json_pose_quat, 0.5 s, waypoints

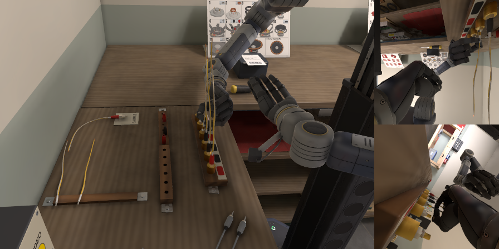R 313 -77 74, 75 63 -18, -65 76 -1, 0, tips 16 38 106, 19 51 109, 7 45 63, -10 43 56, -22 42 51. L 198 -59 196, 34 -82 46, 48 57 66, 0, tips 15 -41 123, 22 -51 126, 4 -50 125, -12 -51 122, -27 -53 109. Base. Camera 466 542 493, -14 -82 -56, -99 15 3
{"right": {"position": [0.313, -0.077, 0.074], "rotation": [0.604, -0.268, 0.719, 0.216], "gripper": 0.000, "thumb": [0.016, 0.038, 0.106], "index": [0.019, 0.051, 0.109], "middle": [0.007, 0.045, 0.063], "ring": [-0.010, 0.043, 0.056], "little": [-0.022, 0.042, 0.051]}, "left": {"position": [0.198, -0.059, 0.196], "rotation": [0.843, 0.440, 0.274, -0.142], "gripper": 0.000, "thumb": [0.015, -0.041, 0.123], "index": [0.022, -0.051, 0.126], "middle": [0.004, -0.050, 0.125], "ring": [-0.012, -0.051, 0.122], "little": [-0.027, -0.053, 0.109]}, "base": [0.000, 0.000, 0.000]}

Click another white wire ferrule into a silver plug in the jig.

{"right": {"position": [0.313, -0.078, 0.070], "rotation": [0.603, -0.269, 0.720, 0.215], "thumb": [0.022, 0.061, 0.090], "index": [0.024, 0.030, 0.091]}, "left": {"position": [0.199, -0.059, 0.196], "rotation": [0.843, 0.440, 0.274, -0.143], "thumb": [0.015, -0.044, 0.123], "index": [0.021, -0.048, 0.125], "middle": [0.005, -0.049, 0.124]}}
